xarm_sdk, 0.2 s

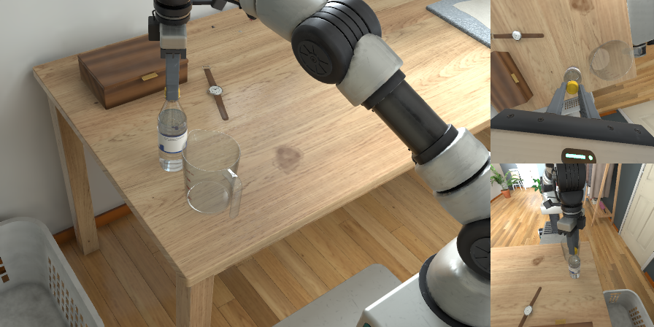R 668 163 218, 2 1 -100, -87 49 -2, 30. Camera -149 636 946, 54 -46 -70, -58 -81 8
arm.set_servo_cartesian([667.9, 162.6, 218.3, -179.1, 0.9, -119.0])
arm.set_gripper_position(202)

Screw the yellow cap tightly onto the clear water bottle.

arm.set_servo_cartesian([666.4, 163.1, 191.4, -180.3, 0.1, -120.4])
arm.set_gripper_position(2)
